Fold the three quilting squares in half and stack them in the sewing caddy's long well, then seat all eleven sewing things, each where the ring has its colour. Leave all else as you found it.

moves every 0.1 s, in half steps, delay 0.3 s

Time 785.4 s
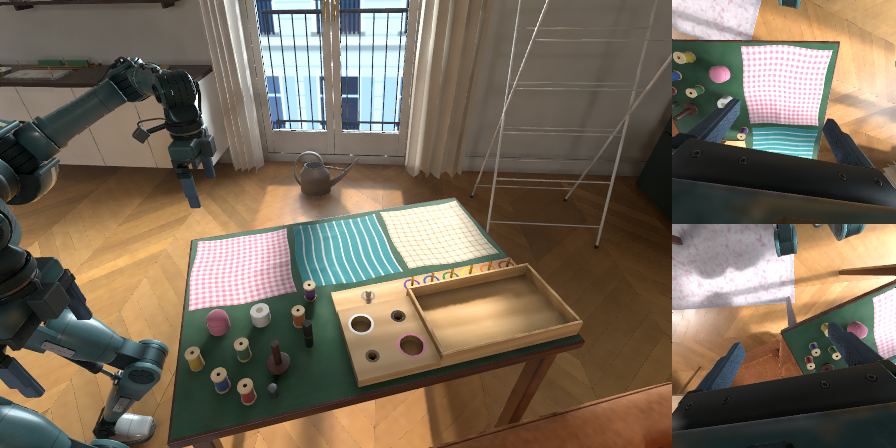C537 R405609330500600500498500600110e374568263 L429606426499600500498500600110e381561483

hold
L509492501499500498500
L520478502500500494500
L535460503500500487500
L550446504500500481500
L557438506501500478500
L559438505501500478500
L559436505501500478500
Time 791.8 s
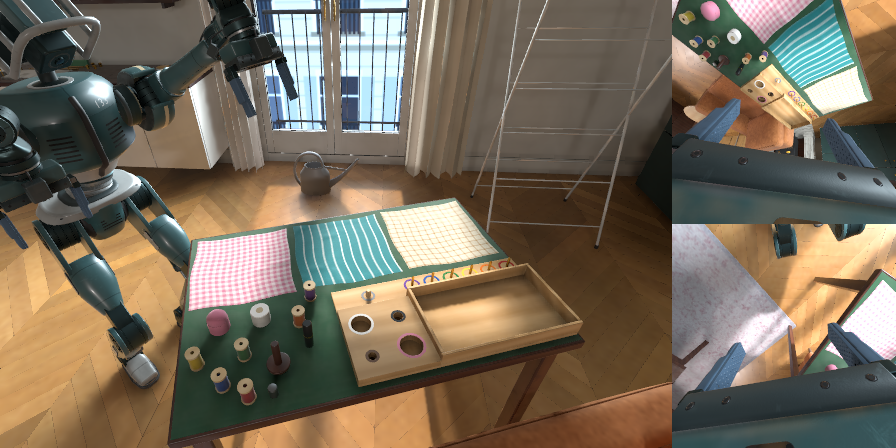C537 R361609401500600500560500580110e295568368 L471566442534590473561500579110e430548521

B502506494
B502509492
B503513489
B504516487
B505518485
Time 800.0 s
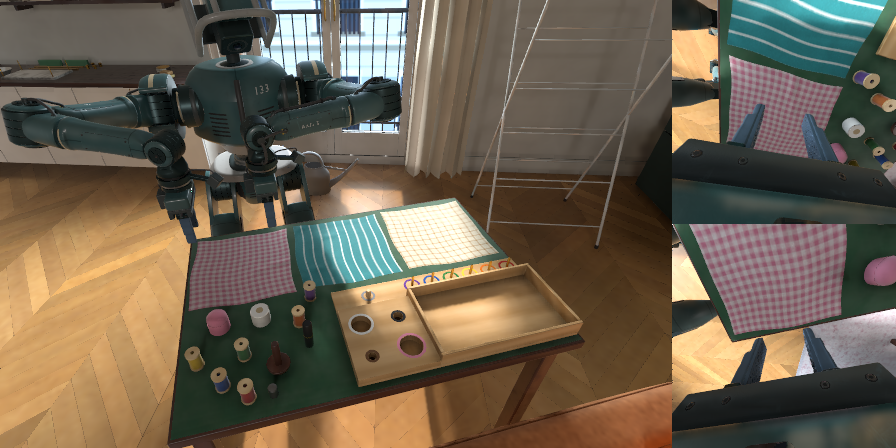C537 R417634424500600500524500403050e344571439 L461634435500600500524500403051e529574468

R498570501 L499572496
R498564501e508524493 L499564496
R500554500 L499554496
R500542500 L499542498
R500528500 L500528500
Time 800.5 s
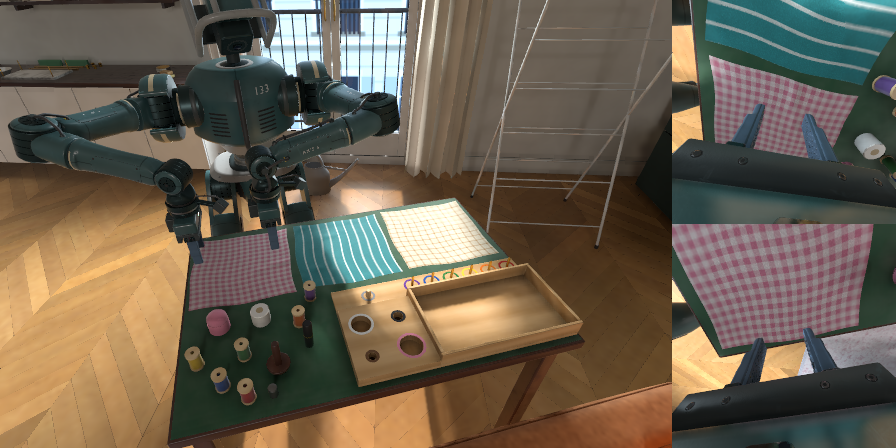C537 R416654424500600500523500403050e345579437 L461654434500600500524500403051e527583466

R500514500 L502514499
hold
L500500500
hold
hold
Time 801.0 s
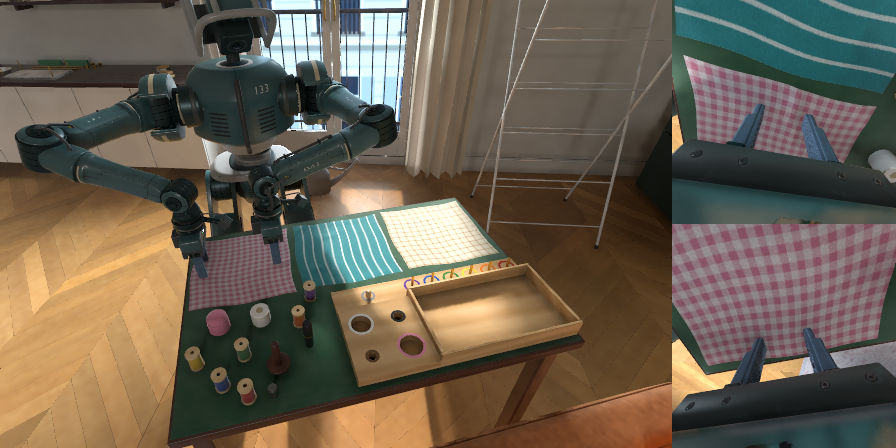C537 R416661424500600500523500403050e346583436 L461661434500600500524500403051e527587465

R500502500 L500502500
R500506500 L500506500
R500510500 L500512500
R500510500 L500514500
R500510500 L500512500
R500510500 L500510500
R500508500 L500510500
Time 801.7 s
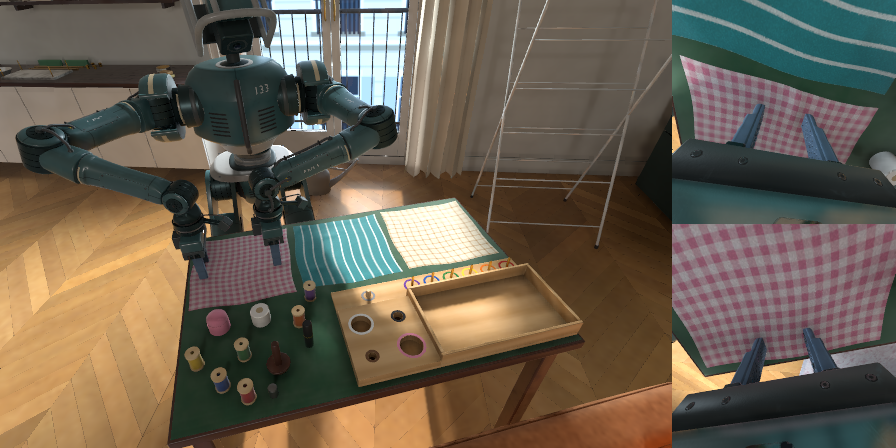C537 R416662424500600500523500403050e346583436 L461663434500600500524500403051e526588465

L499508498
hold
L500504500501500502497
L500504500500500500496
L500504500500500500500
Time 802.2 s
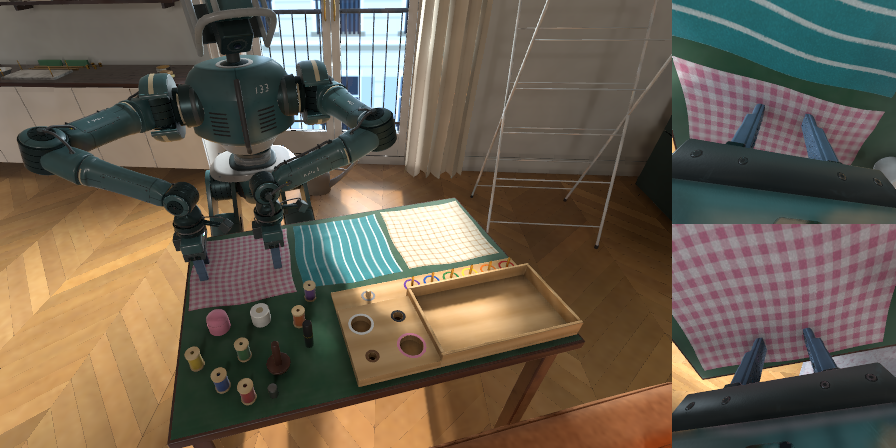C537 R416663424500600500523500403050e346584436 L461665434501600500524500403051e526589465

L500504500500500500503
R500510500
hold
hold
R500506500500500500497 L500504500500500500497
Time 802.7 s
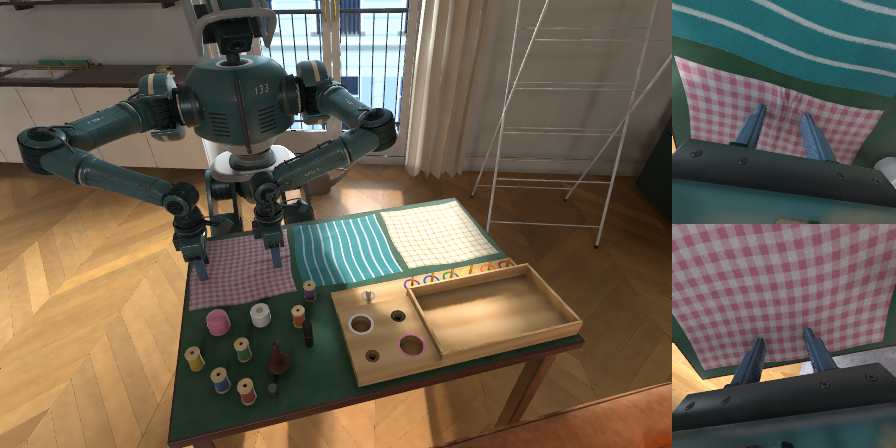C537 R416663424500600500523500403050e346584436 L461665434500600500523500403050e526589465

R500504500500500500496
hold
R500504500500500500497 L501504497500500500497
hold
R498504501500500500497 L500504500500500500497
hold
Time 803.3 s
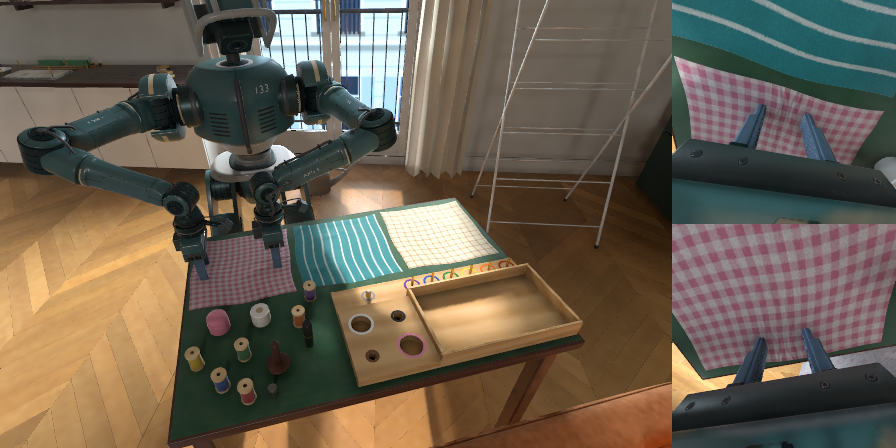C537 R416663424500600500523500403044e346584436 L461665434500600500523500403044e526589465

R500504500500500500497 L500504500500500500497
hold
R500504500500500500497 L502504499500500500497
hold
R500504500500500500497 L500504500500500500497
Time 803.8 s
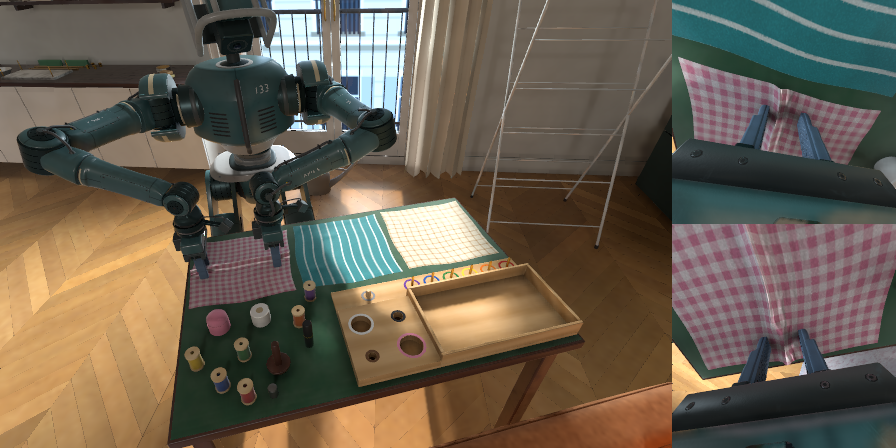C537 R416663424500600500523500403038e346584436 L461665434500600500523500403039e526589465

hold
R500504500500500500497 L500504500500500500497
hold
R500504500500500500497 L502504499500500500497
hold
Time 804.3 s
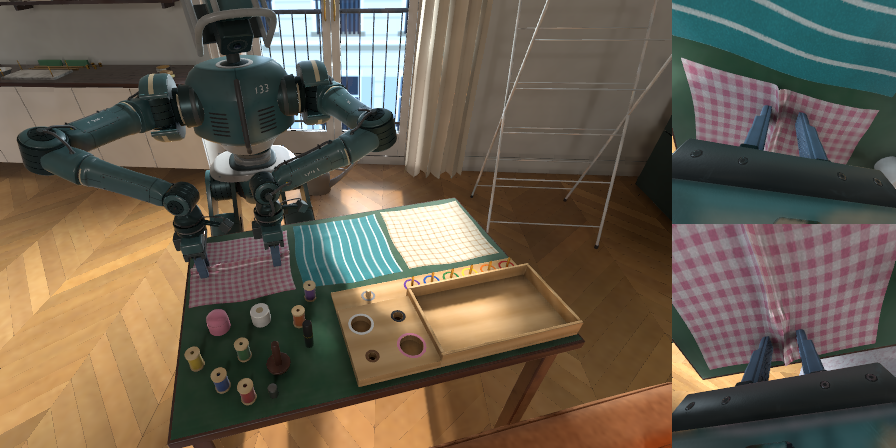C537 R416663424500600500523500403030e346584436 L461665434500600500523500403031e526589465

R500504500500500500497 L502504499500500500497
hold
R500504500500500500497 L500504500500500500497
R500504500500500500495 L502504499500500500495
R497504499500500500495 L502504499500500500495
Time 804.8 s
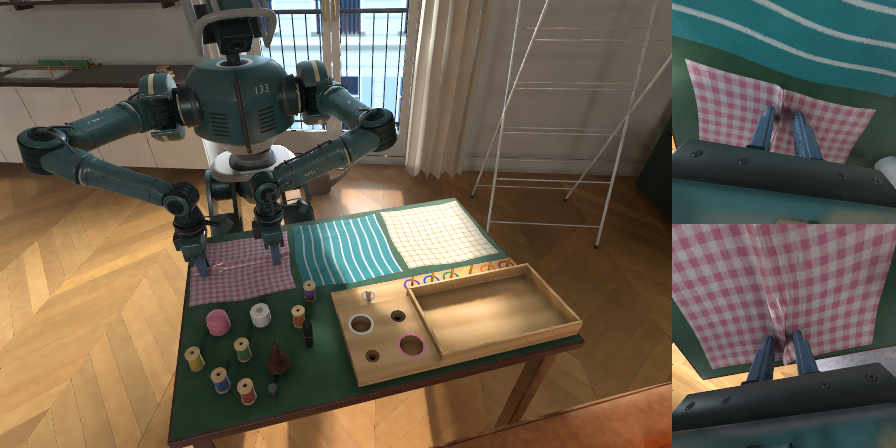C537 R416663424500600500523500403022e346584436 L461665434500600500523500403022e526589465

R497504499500500500495 L500504500500500500495
R500504500500500500495 L500502500500500500495
R500504500500500500495 L502502499500500500495
R500504500500500500496 L501504497500500500496
L501504497500500500497
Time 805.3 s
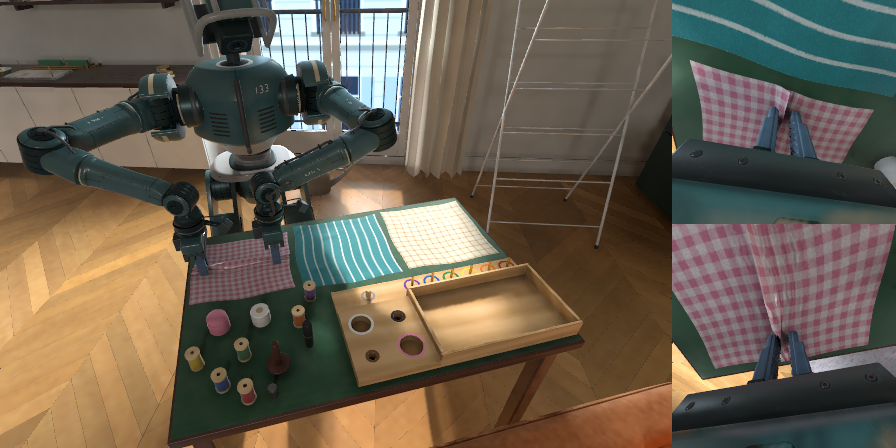C537 R416663424500600500523500403012e346584436 L461665434500600500523500403013e526589465

R498504501500500500497 L502502499500500500497
hold
L501504497500498500497
hold
R499504498502500499497
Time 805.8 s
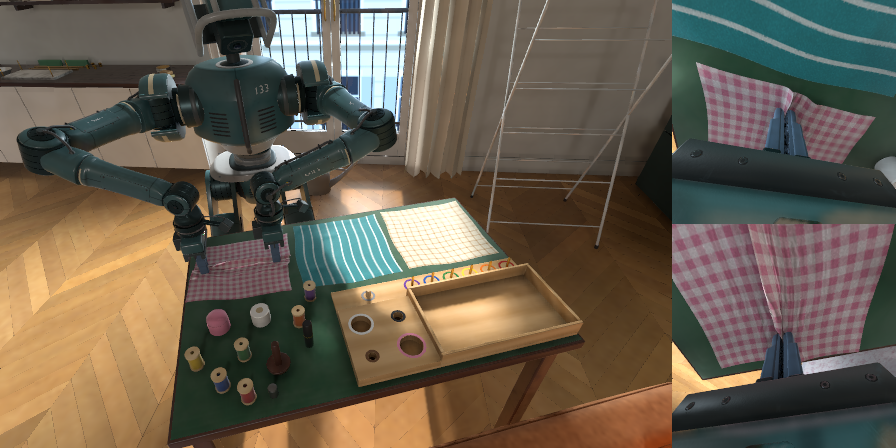C537 R416663424500600499524499403002e346584436 L461665434500600500523500403003e527589465

L502502499499500498505
hold
R498504501501500502505
hold
hold
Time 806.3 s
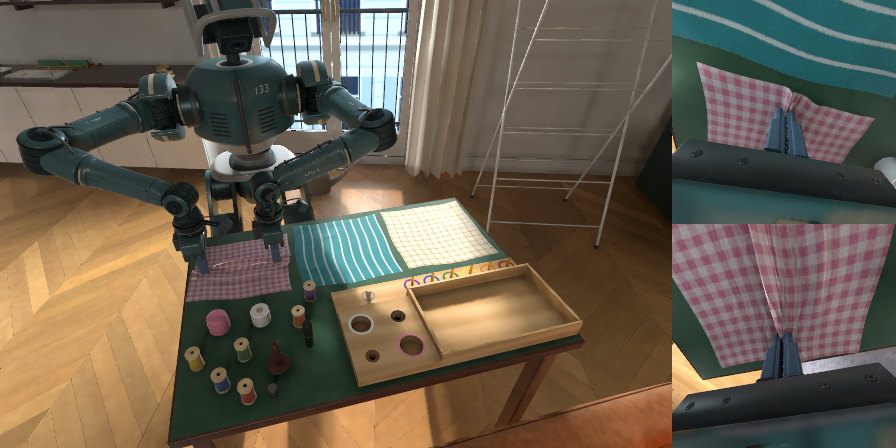C537 R416663424501600500524500403002e346584436 L461665434500600500524500403002e526589465

hold
R499498498 L502498499
R499492498 L502492499
R500484500 L500482500
R498476501 L498476501
R499474498 L498474501
R500474500 L500474500
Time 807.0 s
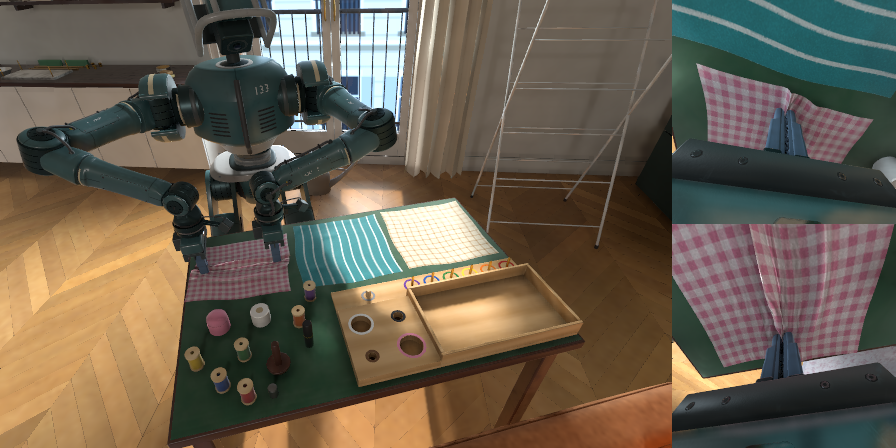C537 R416661424500600500524500403002e346583436 L461663434500600500524500403002e527588465

R500474500 L500474500
R500474500 L501474502e503478503
R502470499e499480503 L501470502
R501466497 L500466500
R499462498 L500462500
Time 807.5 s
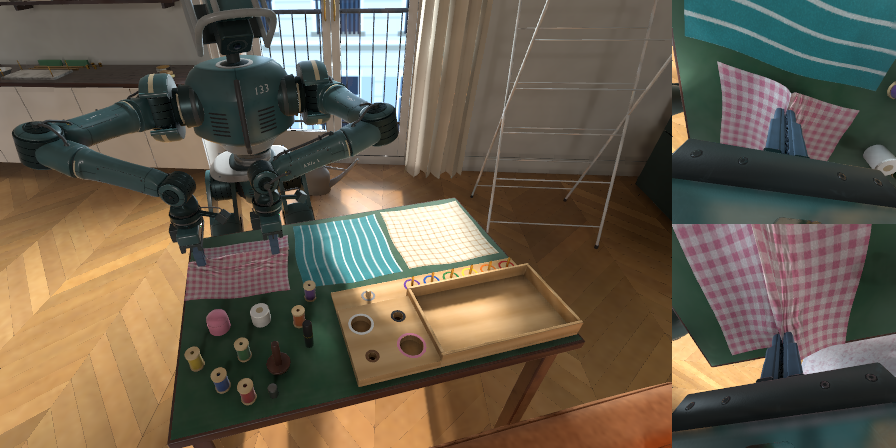C537 R416655424500600500524500403002e345580437 L461656434500600500524500403002e527584466

R500460500 L501460502
R502456499 L498456501
R500456500 L500456500
R499454498 L500454500
R499454498 L500454500
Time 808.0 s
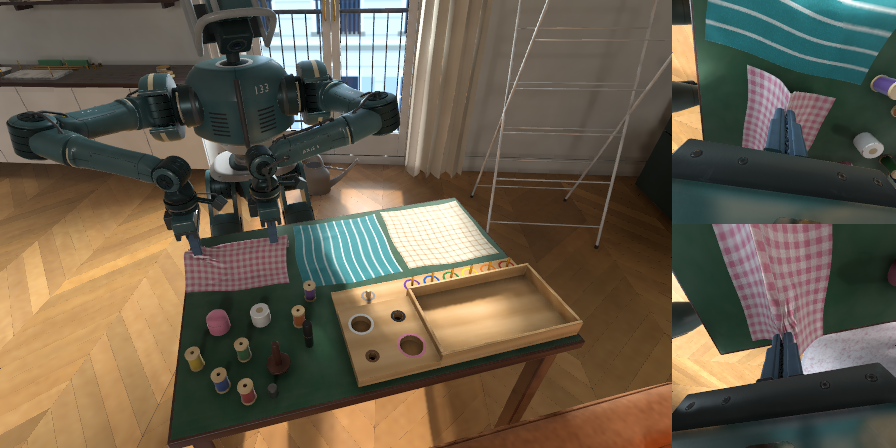C537 R416644424500600500524500403002e344575438 L461646434500600500524500403002e528578467

R499454498 L500456500
R501456497500502500500 L502456499500502500500
R502456499 L501456502
R500456500 L501456502
R499456498e501474508 L500454500
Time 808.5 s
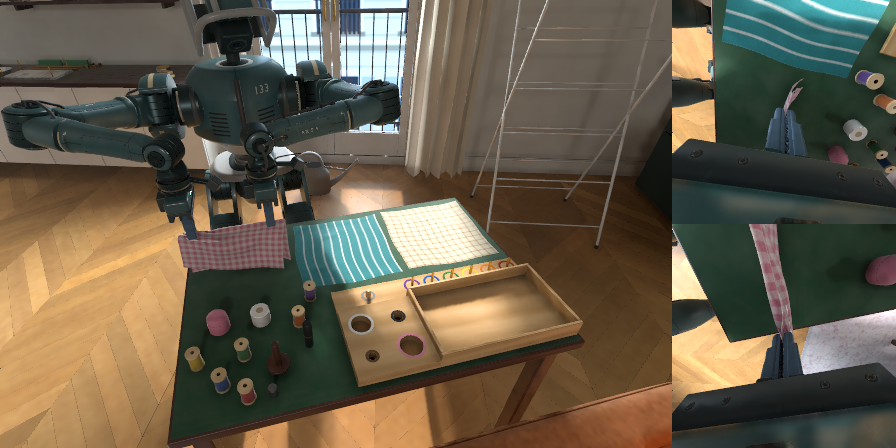C537 R416630424500600500523500403002e343570439 L461632434500600500523500403002e528573468

R499456498 L500456500
R500460500 L500460500
R500466500 L500466500e497478505
R502474499 L500474500
R500482500 L500482500
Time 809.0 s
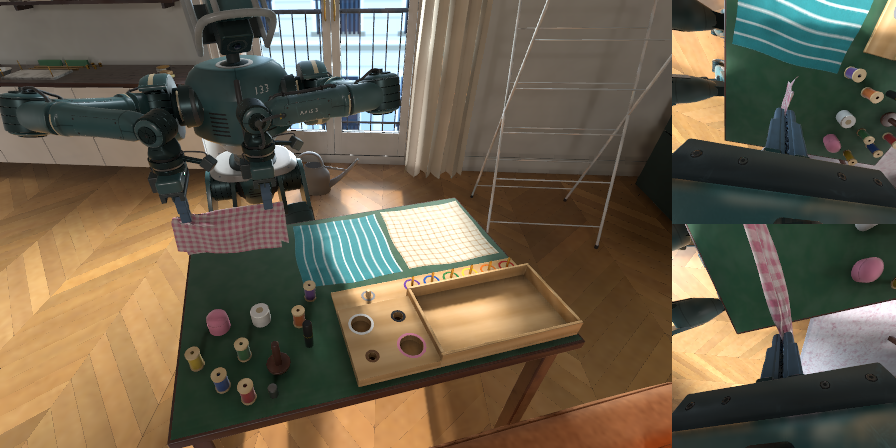C537 R416619424500600500523500403002e343564441 L461621434500600500523500403002e528567469

R500492500
R499498498 L500498500
hold
hold
hold
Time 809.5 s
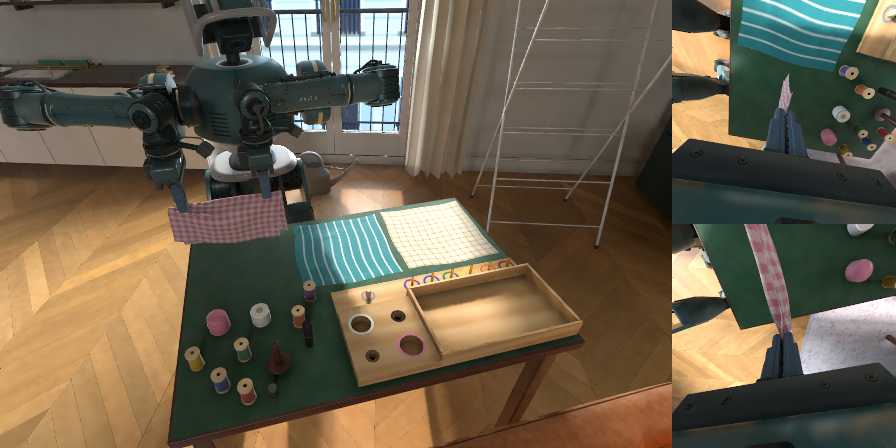C537 R416614424500600500523500403002e344562442 L461616434500600500523500403002e527565470

hold
hold
hold
hold
hold
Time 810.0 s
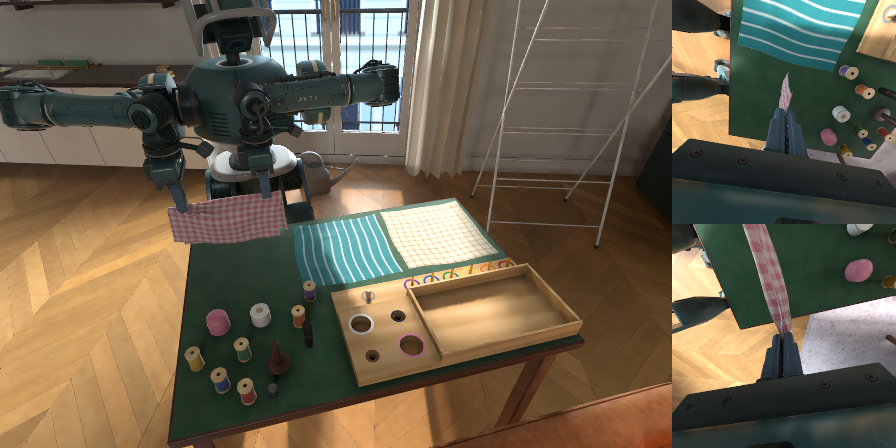C537 R416614424500600500523500403002e344562442 L461616434500600500523500403002e527565470

hold
B501502500
B502506500
B504511500
B506516500
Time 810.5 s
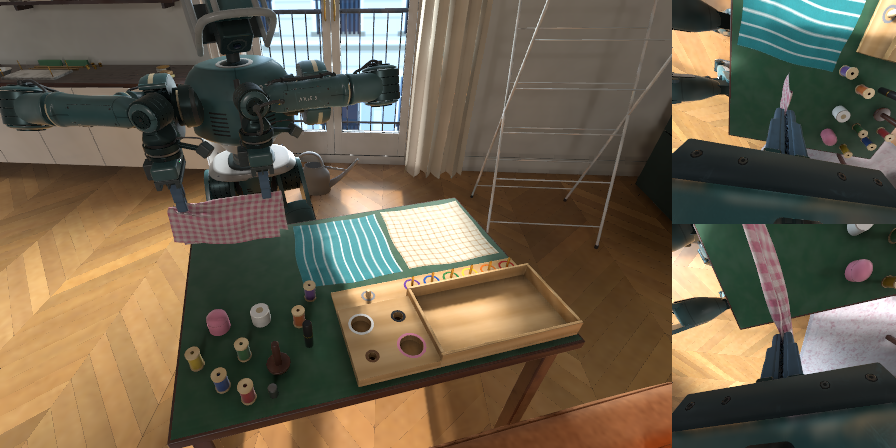C537 R416614424500600500523500403002e344562441 L461616434500600500523500403002e528565470

B508521500
B510526500
B512530500
B513532500
B513534500
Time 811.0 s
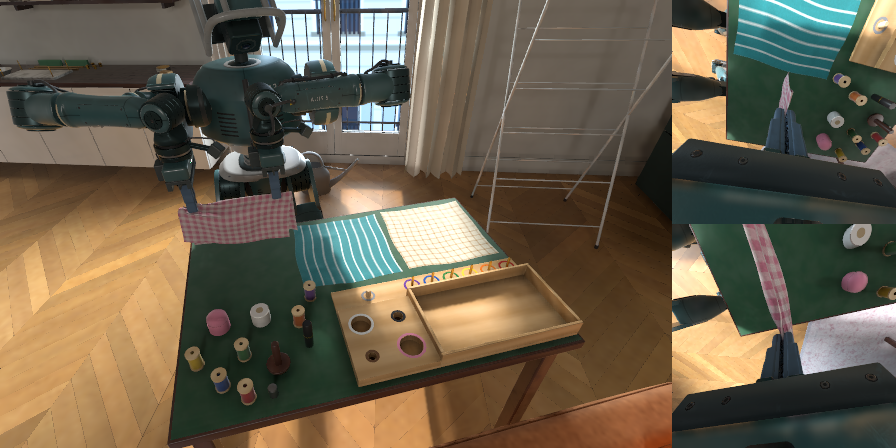C537 R425614422500600500523500403002e354562440 L470616433500600500523500403002e538565468

B513535500
B514536500
B514535500
R500500500 B513534500
B512532500
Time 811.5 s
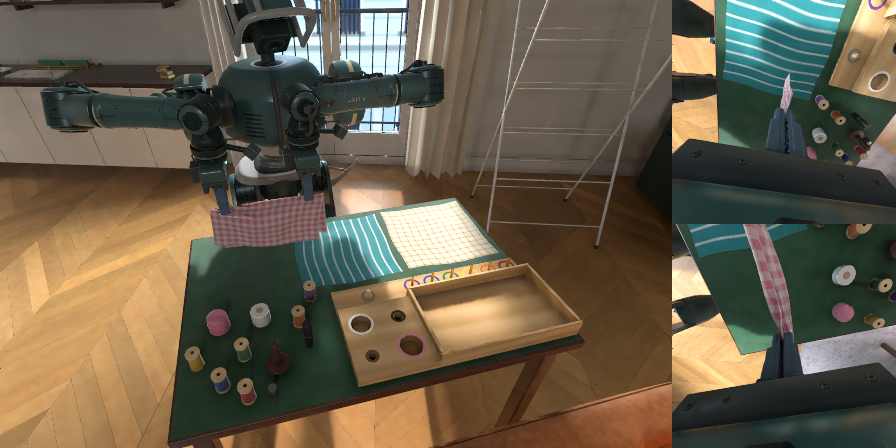C537 R445614420500600500523500403002e374562437 L490616431500600500523500403002e558565466

B511530499
B510525499
B508521500
B506517500
B504512500
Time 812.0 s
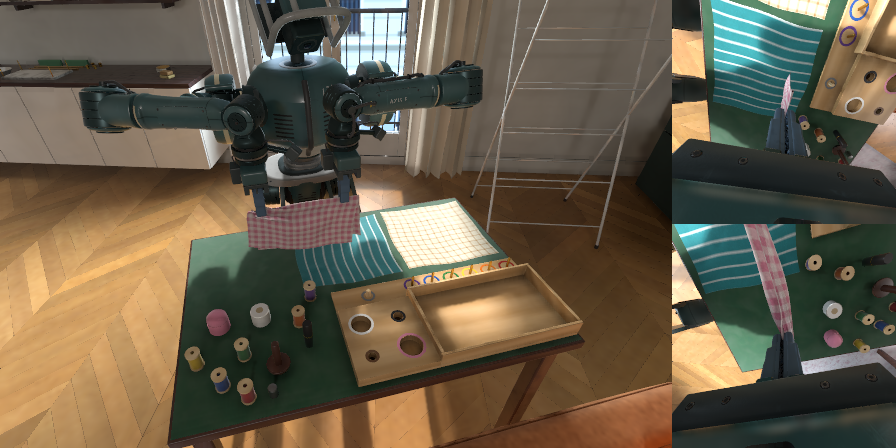C537 R465614417500600500523500403002e392562435 L510616428500600500523500403002e576565463

B503506500
hold
B500500500
B500502500
B501503500
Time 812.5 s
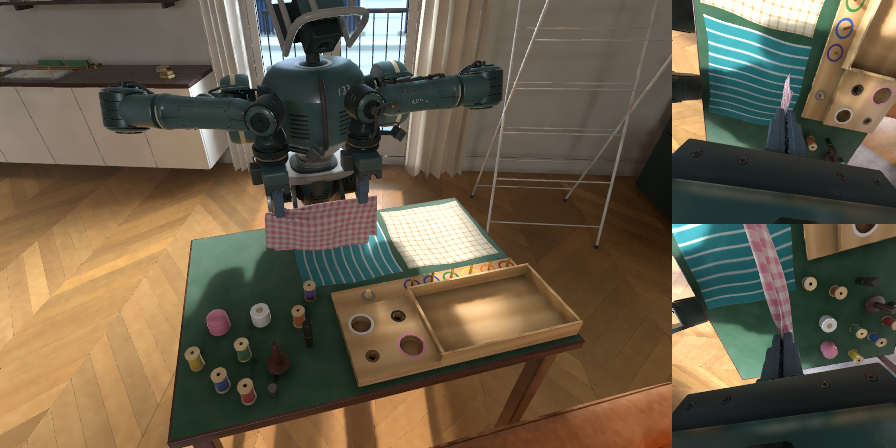C537 R471614416500600500523500403002e398562434 L516616427500600500523500403002e582565462

B502504500
B502504500
B502505500
B502506500
B502506500
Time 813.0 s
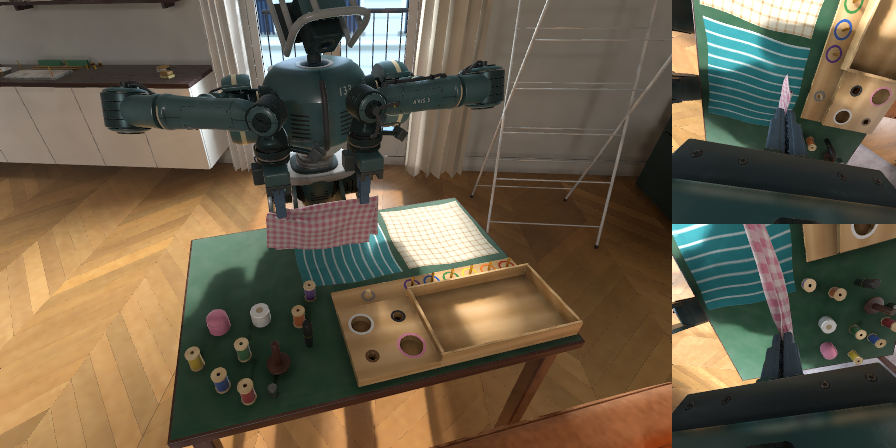C537 R472614416500600500523500403002e400562434 L517616427500600500523500403002e584565462

B502507500
B503508500
B503508500
B503508500
B504509500
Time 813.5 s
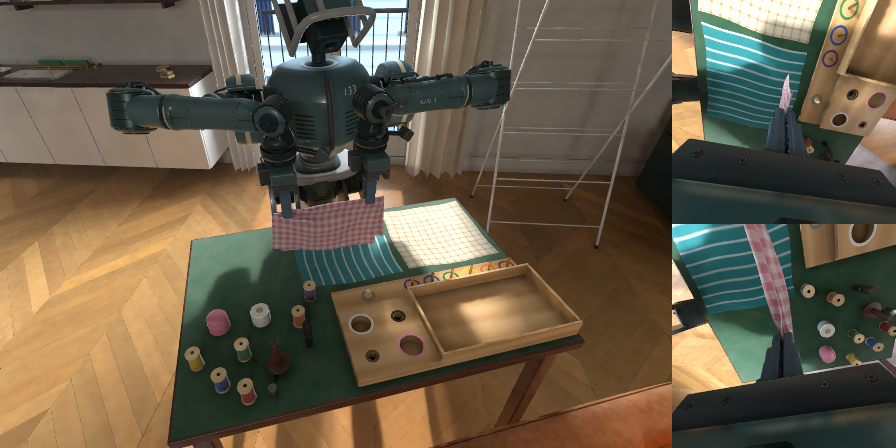C537 R476614416500600500523500403002e404562434 L521616426500600500523500403002e588565461

B504509500
B504510500
B503510500
B504510500
B504509500
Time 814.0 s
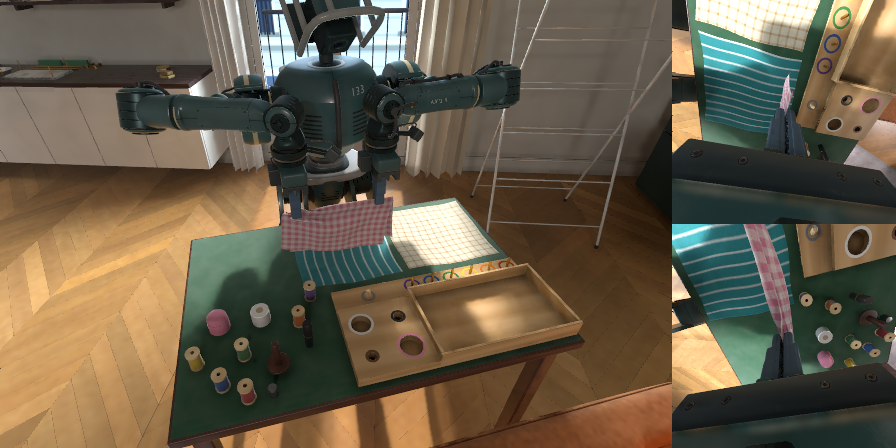C537 R481614415500600500523500403002e409562433 L526616425500600500523500403002e593565461

B504510500
B503510500
B503509500
B504509500
B504509500
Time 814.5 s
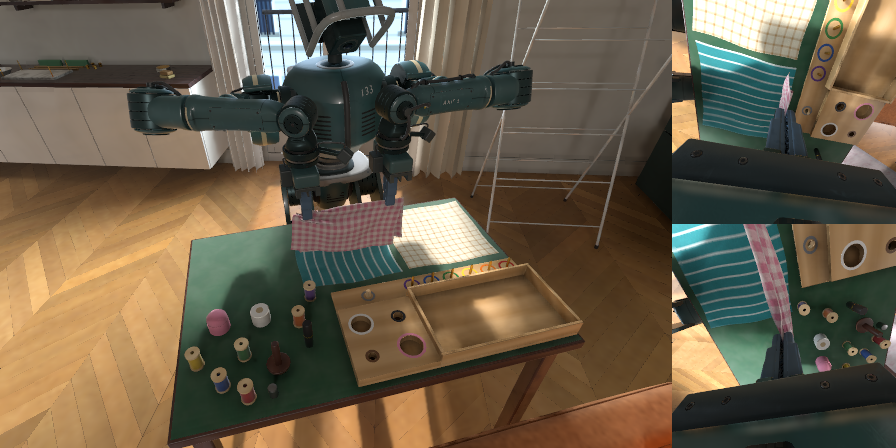C537 R488614414500600500523500403002e415562432 L532616425500600500523500403002e599565460

B503509500
B503508500
B503507500
B503507500
B502506500
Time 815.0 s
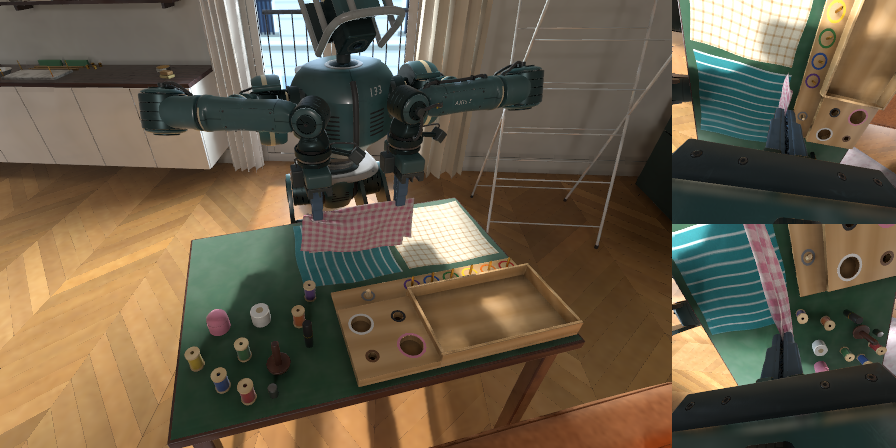C537 R492614414500600500523500403002e420562431 L537616424500600500523500403002e604565459

B502506500
B502505500
B502504500
B501503500
B501502500
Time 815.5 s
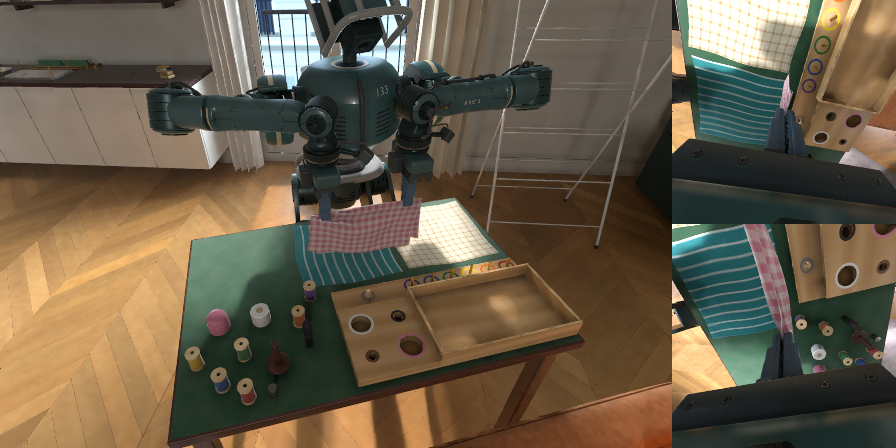C537 R496614413500600500523500403002e424562431 L541616424500600500523500403002e607565459

hold
B500501500
hold
hold
hold
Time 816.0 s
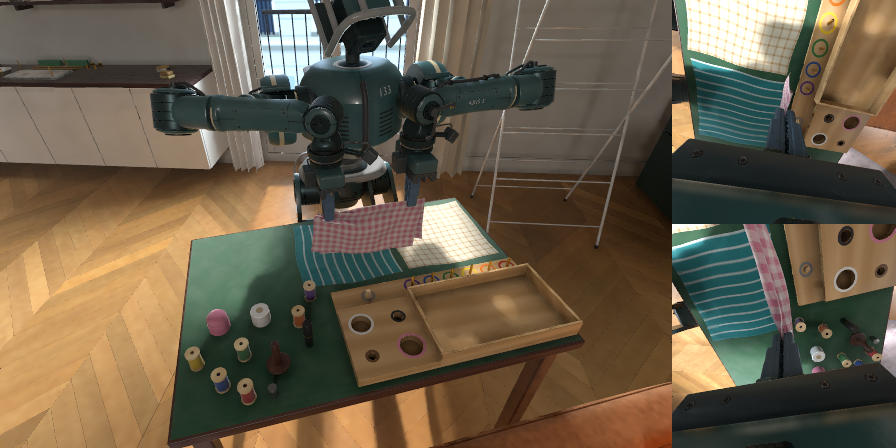C537 R497614413500600500523500403002e425562431 L542616423500600500523500403002e609565459

hold
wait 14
R510502492497500499500 L510500492497500499500
R522502484496500499500 L522502484496500499500
R535504478493500498500 L535504478493500498500
R543504471490500497500 L543506471491500499500
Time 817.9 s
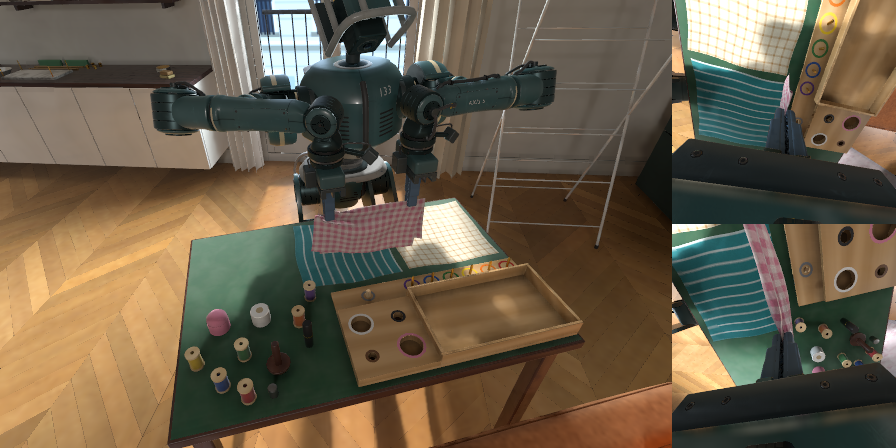C537 R498614413500600500523500403002e425562430 L542616423500600500523500403002e609565459

R546504468489500498500 L546504468490500497500
R548506467489500498500 L548504467490500497500
R547506469489500498500 L547506469489500498500
R548506467489500498500 L546506468489500498500
R546504468490500497500 L546504468490500497500
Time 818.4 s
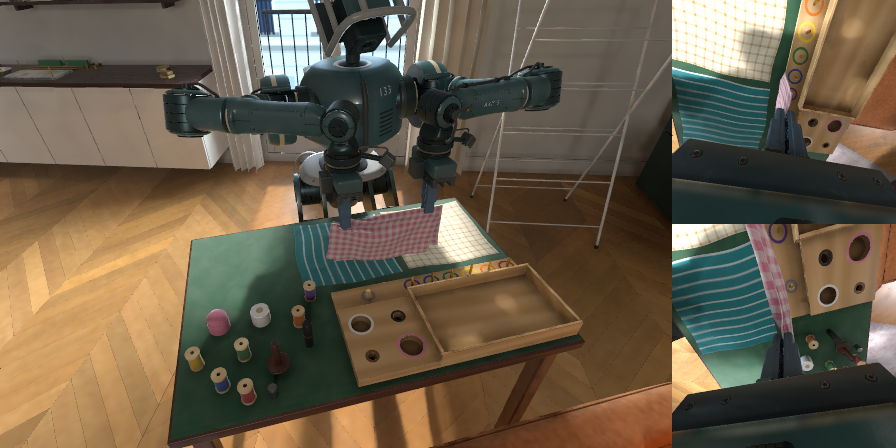C537 R510615404502600491523491403002e435562426 L554617415502600492523491403002e615567462

R546504468490500497500 L546504468490500497500e518500515
R546504468489498498500 L546504468489500498500
R547506469489498498500 L548504467489498498500
R547506469489500498500 L546504468489498498500
R546504468489500498500 L546504468490500497500
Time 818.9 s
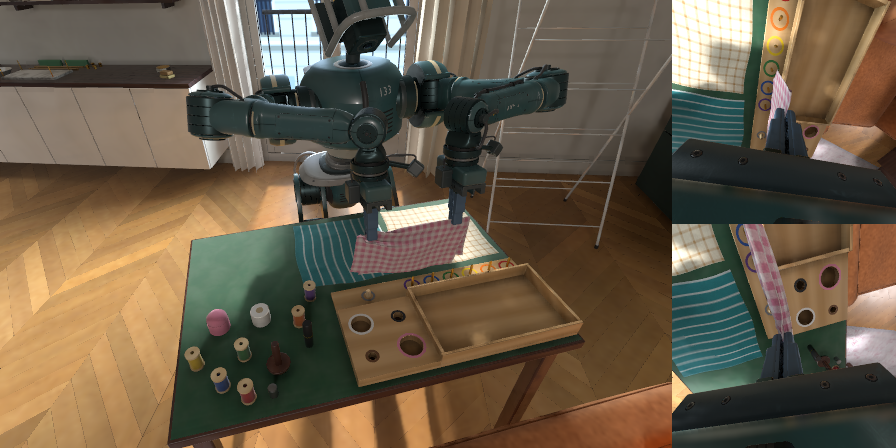C537 R521616396504598483523482404002e447562423 L566618407504598483522482404002e621568467

R548504467490500497500 L548504467490500497500
R546506468490500497500 L547504469489500498500
R546506468489500498500 L546504468489500498500
R546502468489500498500 L544504468490500497500
R549504469489500498500 L546504468490500497500
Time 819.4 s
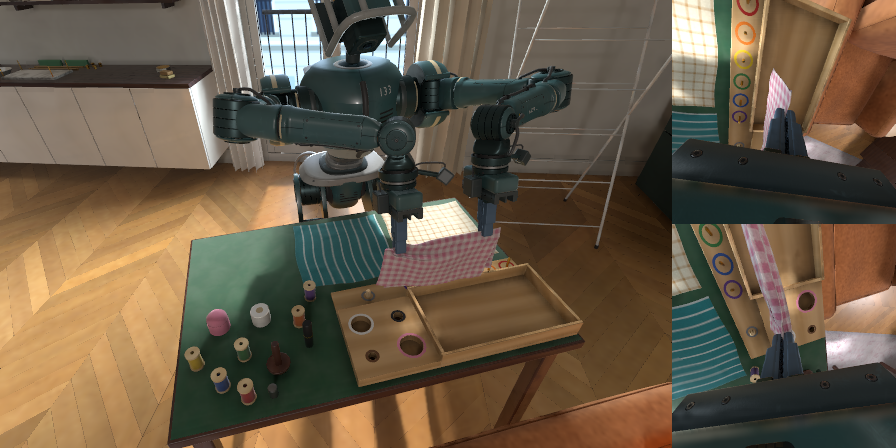C537 R535618387506596474523473406002e460564422 L579619398507596473523473407002e625571470

R547504469489500498500 L547504469489500498500e510502509
R547504469489500498500 L546504468489500498500
R546504468490500497500 L546502468489500498500
R546504468490500497500 L547504469491500499500
R544504468489500498500 L547502469491500499500
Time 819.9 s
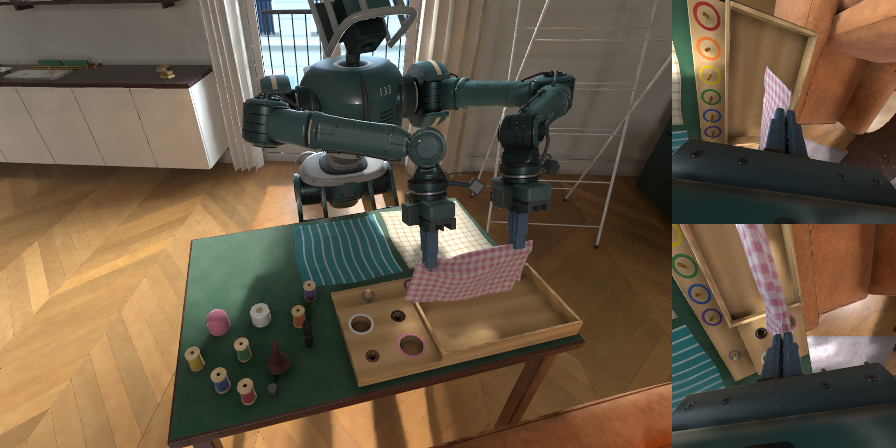C537 R549619378508593463522462410002e473566423 L593621388509592463521462410002e628573472

R541504471489498498500 L541502471490500497500
R536502475490498497500 L534504476490498497500
R526502483493500498500 L525502481493498498500
R520500489 L519500487496500499500
R508500493 L511500494
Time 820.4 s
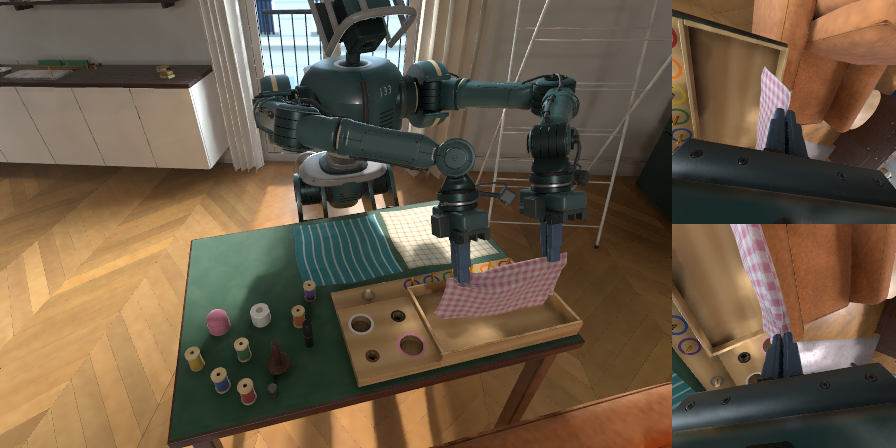C537 R561620369511589455521454414002e486570425 L605622380511589455521454414002e630576474

hold
R500500500
hold
hold
hold
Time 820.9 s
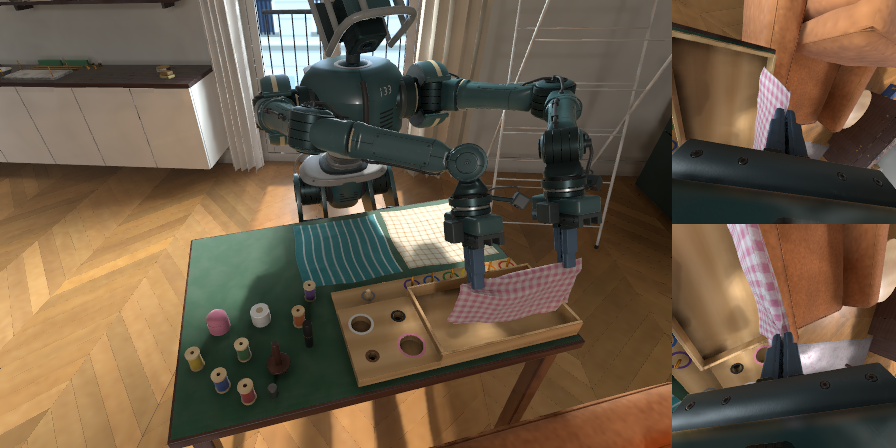C537 R563620368511588454521452415002e490572426 L608622379512588454521452415002e630576474

hold
hold
R500502500 L499502498
R499506498 L499506496
R501514496 L500512494
R501522491 L502520489
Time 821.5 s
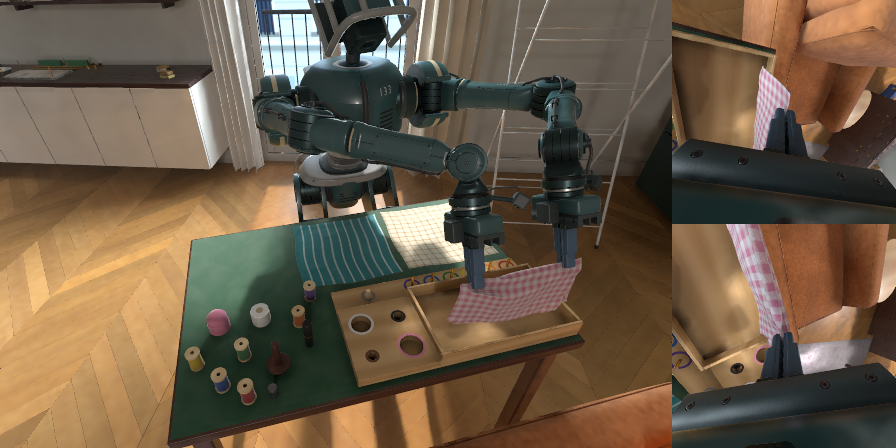C537 R563620368511588454521452415002e490572426 L608622379512588454521452415002e630576474

R502526489 L502526487
R502528489 L501526485
R501530489 L502526487
R499528492 L501526491
R499526496 L501526496e497502497
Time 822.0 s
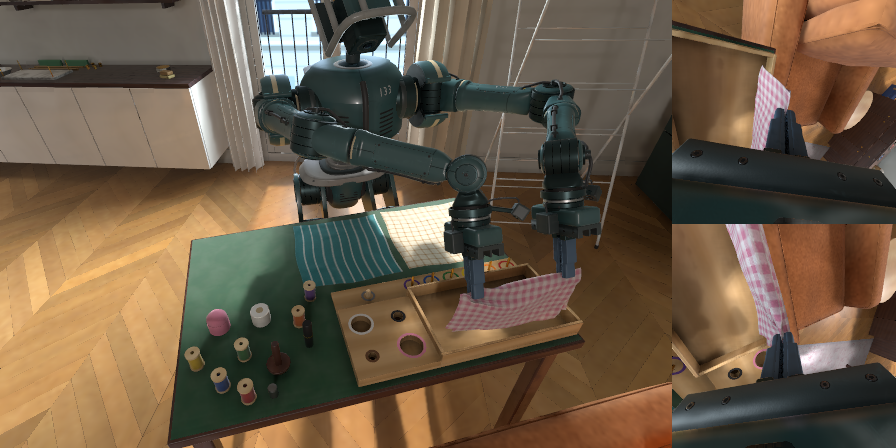C537 R564626365511588454521452415002e491575426 L608627376512588454521452415002e628579471

R499524503 L499524503e500500500
R498522507 L498522507e506510506
R498520511 L497522510e506510504
R498522511 L498522511
R496524514 L496520514
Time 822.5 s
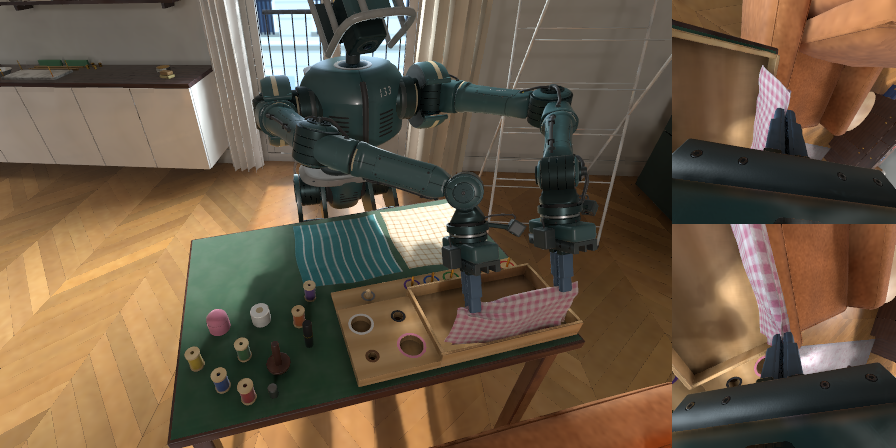C537 R563634365511588454521452415002e491579426 L608635375512588454521452415002e628581471

R496520518 L497520516501500502500
R494520521e490494495 L496520520
R496520518502500499500 L496520520
R496520520 L494520521502500499500
R494520521503500501500 L494522521
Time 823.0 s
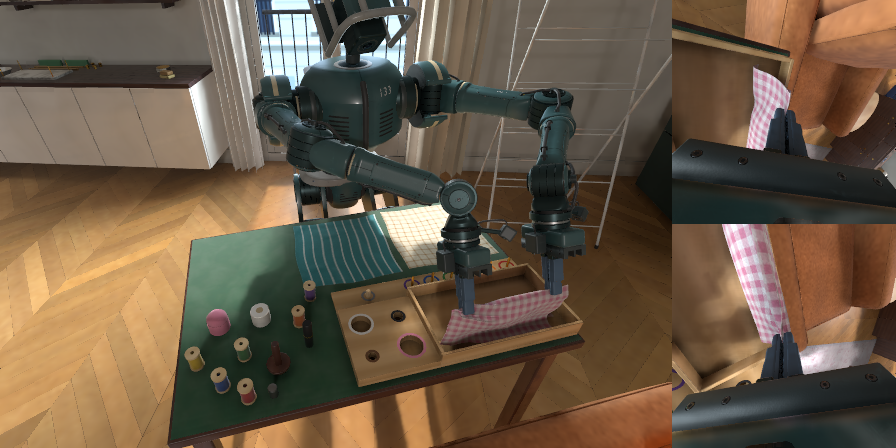C537 R562639369511588454521452415002e488579424 L607640379511588454521453414002e631583473

R494520521 L496520520
R494520521 L496520520503500501500
R494520521502500499500 L494520521
R494520521 L494520521
R497520522503500501500 L494518521502500499500
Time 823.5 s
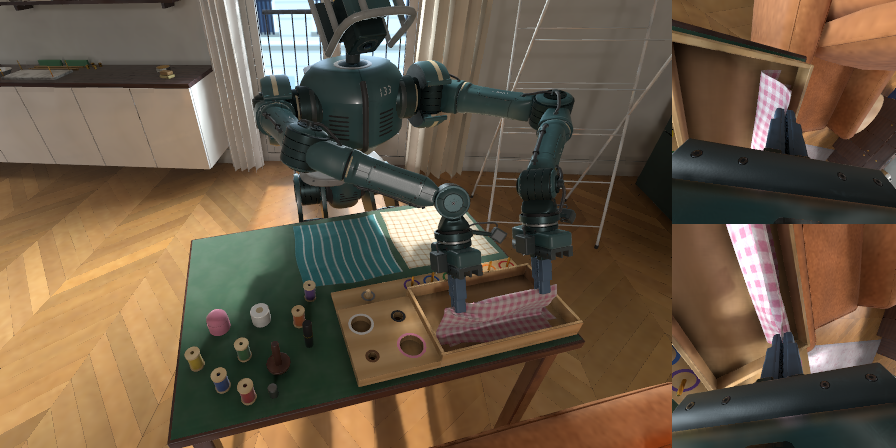C537 R561645375511589455521454414002e486580423 L606646385511589455521454414002e633585476

R496518520 L494518519503500501500
R496516520 L496518518
R495516516502500499500 L496516518502500499500
R496516518 L496516518502500499500
R496516518503500501500 L496516518503500501500
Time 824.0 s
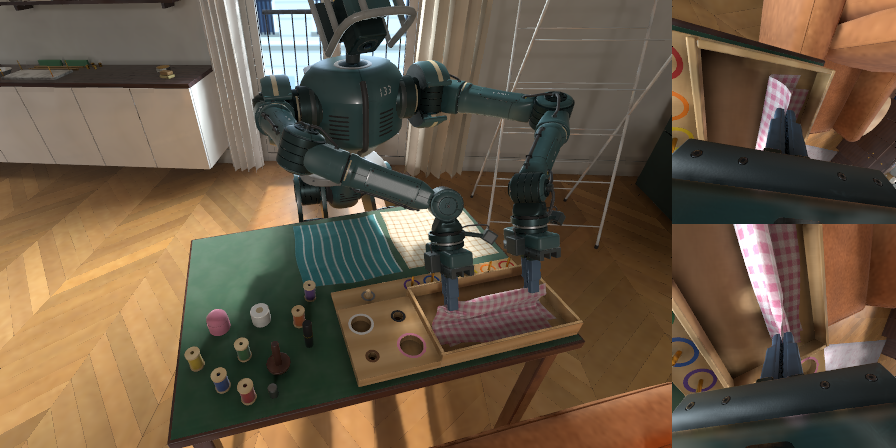C537 R560650381510589456521455413002e484581423 L604651390510590457521455413002e635587479

R496516520503500501500 L498516518503500501500
R496516520503500501500 L496516518503500501500
R496516518503500501500 L496516518
R495516516 L496516518502500499500
R495514516502500499500 L495516516
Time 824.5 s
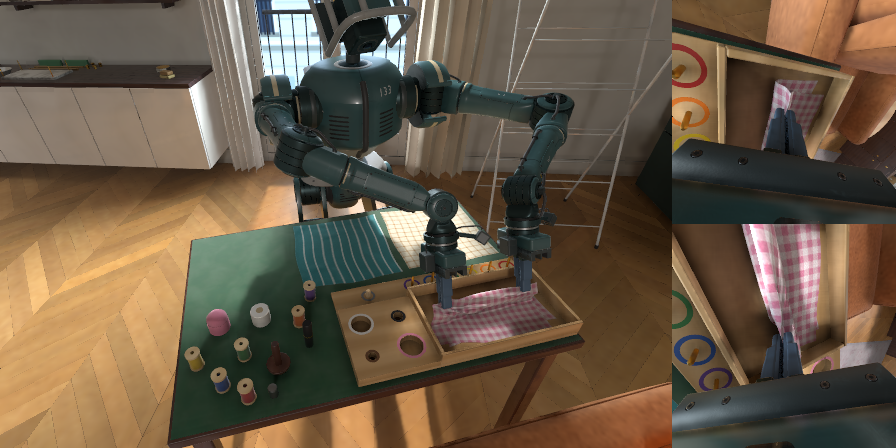C537 R558655386510590458521457412002e483582422 L603655396510591459521457412002e636588481

R496512514 L496512514503500501500
R498510511502500499500 L497508510
R498508507503500501500 L498506507
hold
hold
